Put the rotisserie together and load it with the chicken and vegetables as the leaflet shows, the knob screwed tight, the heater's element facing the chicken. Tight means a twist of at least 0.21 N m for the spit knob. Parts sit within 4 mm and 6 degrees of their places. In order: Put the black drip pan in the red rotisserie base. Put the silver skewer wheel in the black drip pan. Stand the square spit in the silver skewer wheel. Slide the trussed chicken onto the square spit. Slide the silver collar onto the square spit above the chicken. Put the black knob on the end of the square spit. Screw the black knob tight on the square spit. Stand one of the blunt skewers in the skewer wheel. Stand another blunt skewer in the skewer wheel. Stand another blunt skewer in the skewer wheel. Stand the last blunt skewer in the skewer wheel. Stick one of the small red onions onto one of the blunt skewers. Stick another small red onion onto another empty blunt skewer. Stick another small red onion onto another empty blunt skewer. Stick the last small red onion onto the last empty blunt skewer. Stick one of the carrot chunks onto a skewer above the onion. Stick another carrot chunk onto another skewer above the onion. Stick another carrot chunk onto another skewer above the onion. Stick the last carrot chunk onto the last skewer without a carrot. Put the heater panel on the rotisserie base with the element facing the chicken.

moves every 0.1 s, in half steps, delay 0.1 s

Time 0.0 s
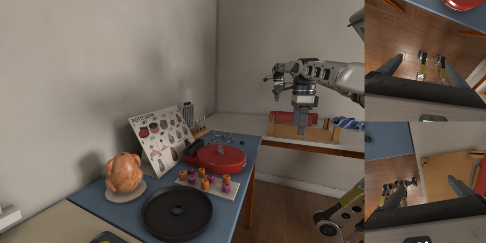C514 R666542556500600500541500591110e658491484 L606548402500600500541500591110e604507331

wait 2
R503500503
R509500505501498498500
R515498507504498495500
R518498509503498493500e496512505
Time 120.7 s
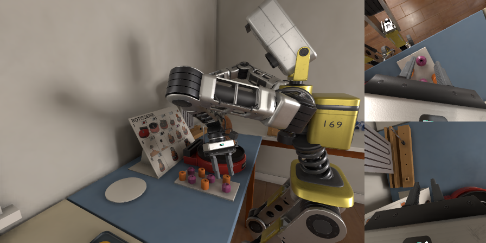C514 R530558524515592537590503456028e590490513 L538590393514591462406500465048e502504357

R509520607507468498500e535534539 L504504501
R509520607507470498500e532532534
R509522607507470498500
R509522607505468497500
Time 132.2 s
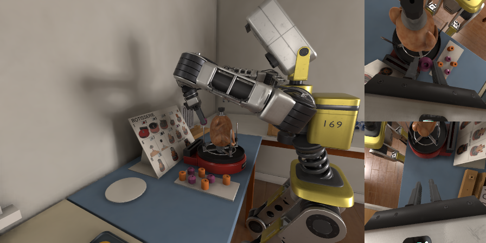C514 R570537526492587452401500517020e642504531 L525551448541591494484501401032e507493380

L500514500
L502518501
L500530500
L499542502
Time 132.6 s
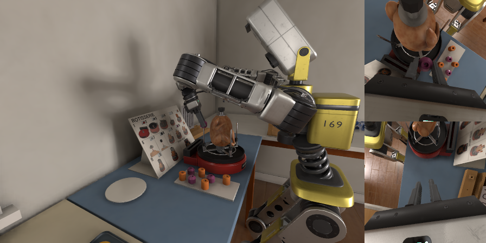C514 R570537526492587452401500517020e642504531 L525556448542591494484501401032e507495380

L500552503
L502556501
L500554500
L500548500
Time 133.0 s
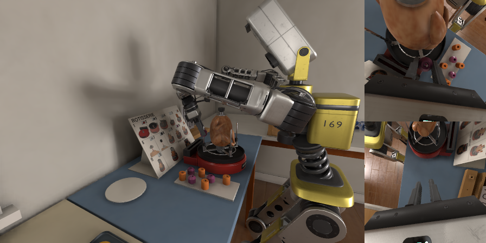C514 R570537526492587452401500517020e642504531 L525566448542591494484501401032e505499381

L500536500
L499524502
L499510502
L500504500
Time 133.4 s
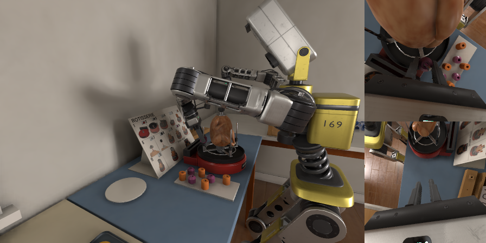C514 R570537526492587452401500517020e642504531 L525573448542591494483501401032e504503382

hold
hold
L500500500500500500515
hold
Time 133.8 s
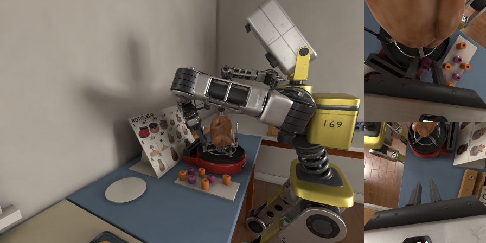C514 R570537526492587452401500517020e642504531 L525574448542591494484501401032e504503382

hold
hold
L497494500
L487472503
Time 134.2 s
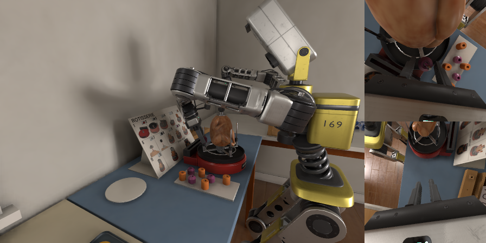C514 R570537526492587452401500517020e642504531 L525574448542591494484501401047e504503382

L478446502
L474426494499506502500
L475414483499516504500
L478422457502526507500
